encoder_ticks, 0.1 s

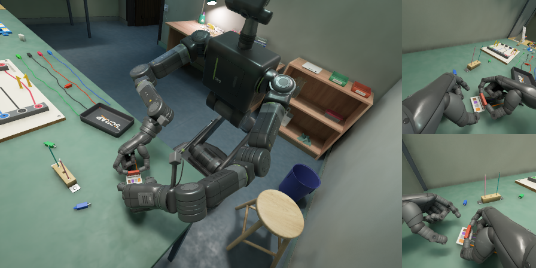R joints 73 11 -71 86 18 -69 113, 638 84 29, 29 58 -76, 90 -45 1, 18, tips 16 24 107, 18 68 108, 6 45 62, -10 43 56, -22 42 51. L joints 70 20 -28 50 85 -78 0, 658 124 54, -36 -65 -67, -90 43 6, 38, tips 15 -10 124, 15 -83 126, 7 -43 74, -10 -40 66, -22 -39 60. Torso joints 177. Base. Camera 859 400 597, -65 -37 -66, -66 71 24
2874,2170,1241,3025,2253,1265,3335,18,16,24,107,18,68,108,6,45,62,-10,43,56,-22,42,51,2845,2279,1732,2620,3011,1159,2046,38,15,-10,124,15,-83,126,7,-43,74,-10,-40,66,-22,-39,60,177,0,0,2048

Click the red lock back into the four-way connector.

2857,2180,1242,3028,2239,1299,3340,2,17,37,102,19,54,102,6,45,62,-10,43,56,-22,42,51,2845,2279,1732,2620,3011,1159,2046,38,15,-11,124,15,-84,125,7,-43,74,-10,-41,65,-22,-39,60,177,0,0,2048
